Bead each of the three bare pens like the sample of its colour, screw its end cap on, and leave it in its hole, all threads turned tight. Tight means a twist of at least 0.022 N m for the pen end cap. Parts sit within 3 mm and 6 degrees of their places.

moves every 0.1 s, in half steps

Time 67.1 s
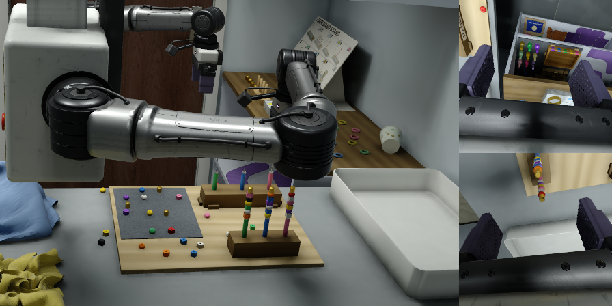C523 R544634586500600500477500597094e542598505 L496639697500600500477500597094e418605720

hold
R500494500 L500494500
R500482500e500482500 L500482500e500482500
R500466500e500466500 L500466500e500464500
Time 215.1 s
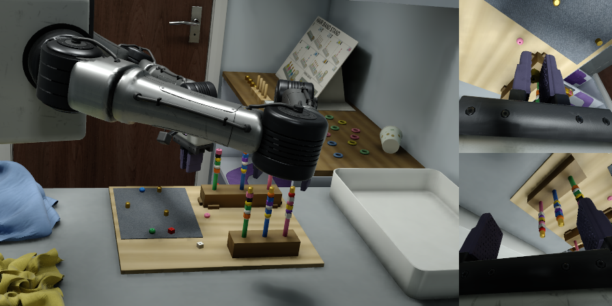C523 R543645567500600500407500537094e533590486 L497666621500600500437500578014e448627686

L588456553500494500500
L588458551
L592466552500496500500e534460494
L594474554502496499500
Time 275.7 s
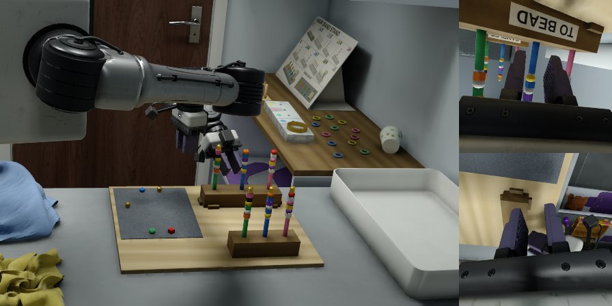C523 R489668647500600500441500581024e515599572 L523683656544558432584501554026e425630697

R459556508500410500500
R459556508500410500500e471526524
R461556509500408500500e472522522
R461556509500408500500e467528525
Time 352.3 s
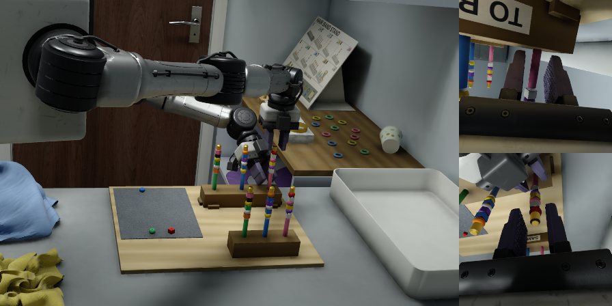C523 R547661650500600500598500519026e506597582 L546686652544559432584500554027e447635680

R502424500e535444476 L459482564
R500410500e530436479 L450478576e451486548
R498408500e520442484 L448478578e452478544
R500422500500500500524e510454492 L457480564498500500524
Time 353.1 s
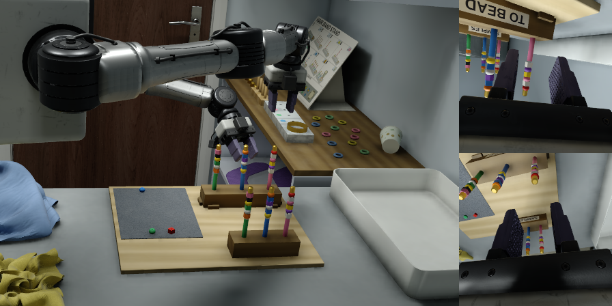C523 R547635650500600500598500519041e513581576 L532679674544559432584500555045e434631692

L500500500
hold
hold
hold
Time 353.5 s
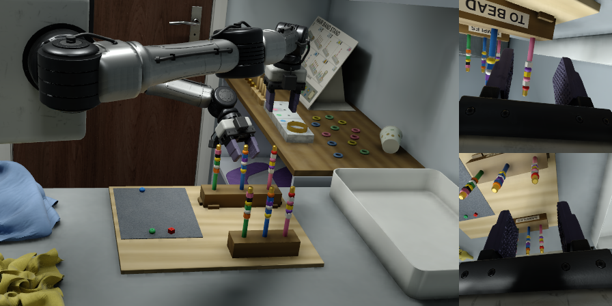C523 R547635650500600500598500519050e513581577 L532679674544559432584500555051e434631692

hold
R501502480500476500500 L500488490509502506476
R500504459500452500500 L499474479519504513500
R503504437500430500500 L499454463532506520500
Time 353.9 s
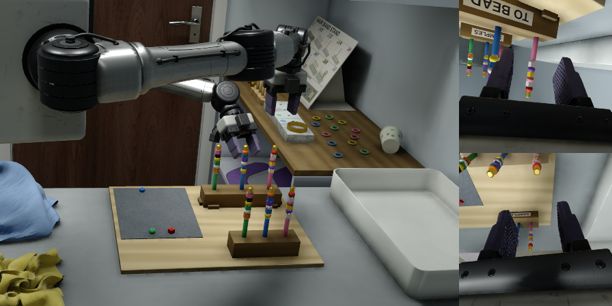C523 R547635645501600500591500542050e518580570 L532676671539568438585500553048e434628694

R502504426500414502500e557484411 L497440454543508527500e509466515
R501504420500408502500e552484408 L494432451549508529500e538424520
R502504416500408500500e545490408 L494432449551508529500
R504504419500408500500e538492413 L495428455551508529500
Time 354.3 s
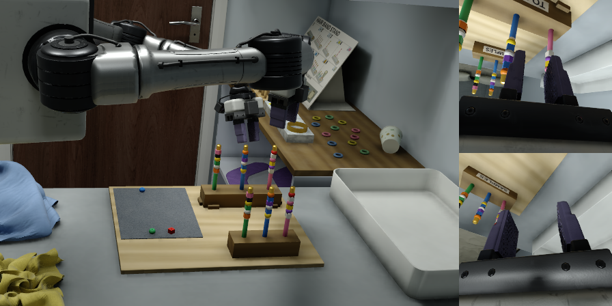C523 R548636628501600500545499589050e530577551 L531661661520592465588499548027e441613698

R501506420498406501500e529496415 L494436449551508529500
R500506418498406501500e525498416 L494458443547508526500
R501504422500412502500e521502423 L496484443540506522500
R501504438500436500500e514500435 L498502456527504515500
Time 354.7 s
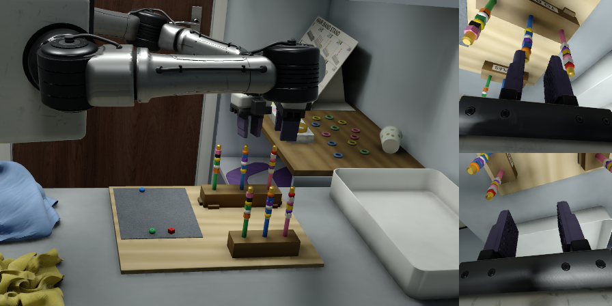C523 R548637611500600500480500598050e535577533 L529654649503600495590499544027e455602692

R498504456500464500500e508498459 L498508473515502508500
R499502479500484502500 L497506487505502503500
R500500494 L498504493501502502500
L500502498
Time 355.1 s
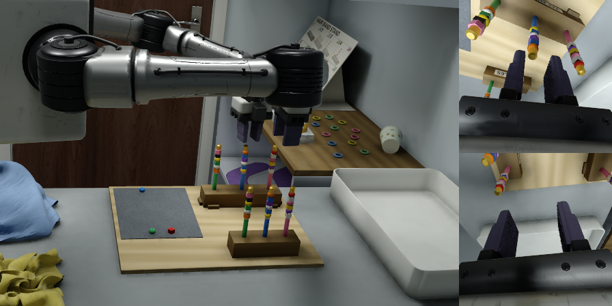C523 R547637607500600500470500595050e536576527 L529655646500600500590500543027e459602689

hold
hold
L500514500
L500528500
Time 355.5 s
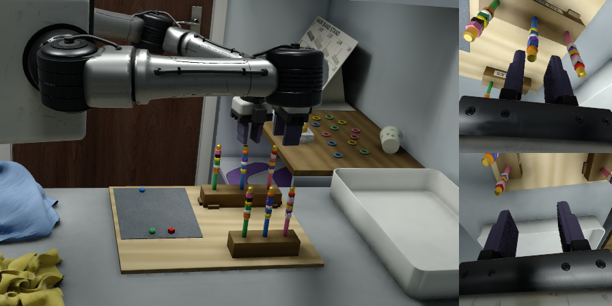C523 R547637607500600500470500595050e536576527 L529656647500600500590500543027e459603688

L499530498
L500522498
L502512500
L500506500
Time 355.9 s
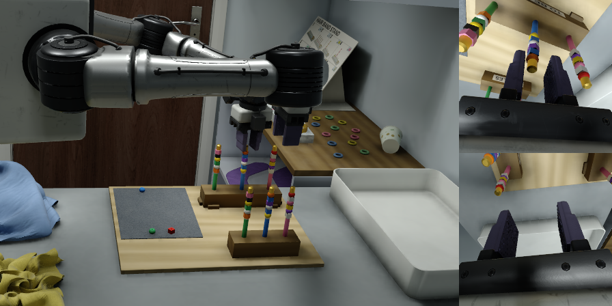C523 R547637607500600500470500595050e536576527 L529661646500600500590500543027e459605688

L500502500
hold
L500500500500500500486
L500500500
hold
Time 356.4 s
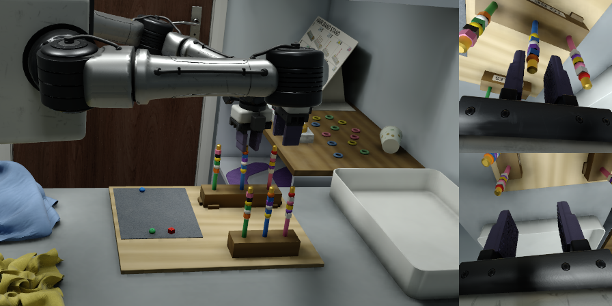C523 R547637607500600500470500595050e536576527 L529662646500600500590500543026e459605688

hold
hold
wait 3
L500500500500500500514
hold
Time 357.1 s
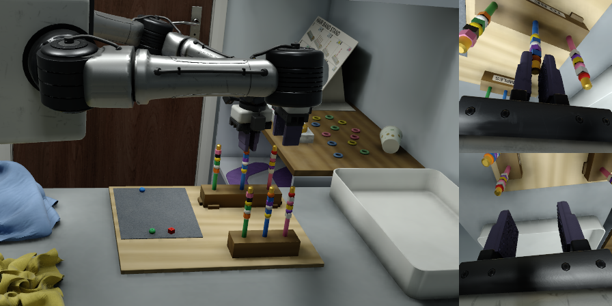C523 R547637607500600500470500595050e536576527 L529662646500600500590500543013e459605688

hold
hold
hold
hold
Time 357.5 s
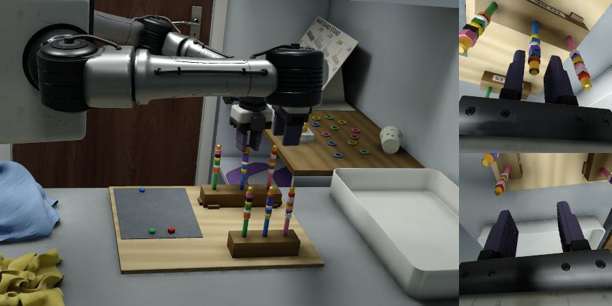C523 R547637607500600500470500595050e536576527 L529662646500600500590500543027e459605688

L500490500
L500474500
L500450500
L500424500
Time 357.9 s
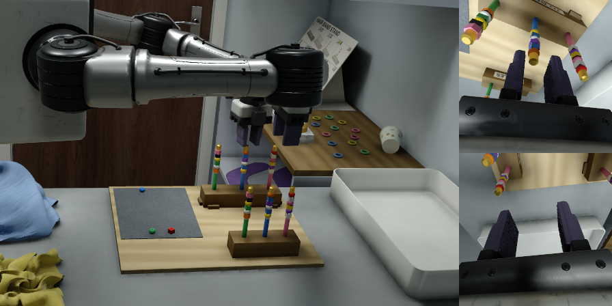C523 R547637607500600500470500595050e536576527 L529658646500600500590500543027e459603688

L500410500
L501408502
L500426502500500502524e505454505
L500448500e503466503
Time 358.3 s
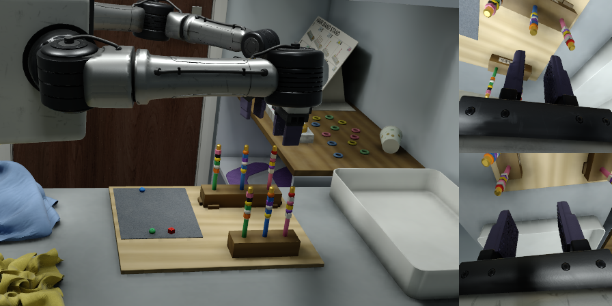C523 R547637607500600500470500595050e536576527 L529638646500600500590500543027e460594690

L500472500
L500488498
hold
hold
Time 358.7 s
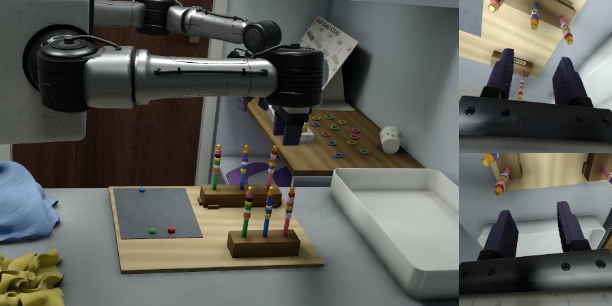C523 R547637607500600500470500595050e536576527 L529634646500600499590500543050e460592690

hold
hold
hold
hold
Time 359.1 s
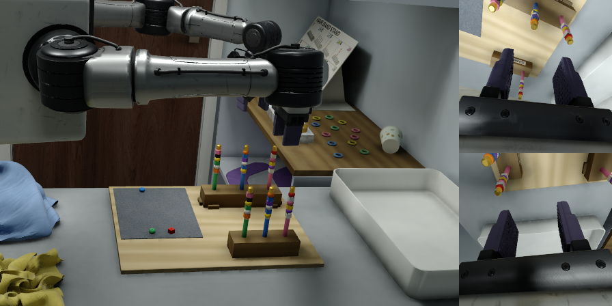C523 R547637607500600500470500595050e536576527 L529634646500600499590500543051e460592690

hold
hold
hold
hold
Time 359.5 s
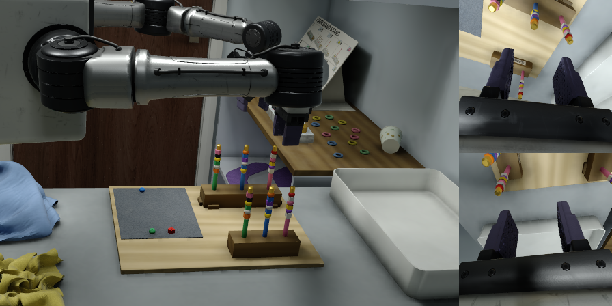C523 R547637607500600500470500595050e536576527 L529634646500600499590500543051e460592690

done
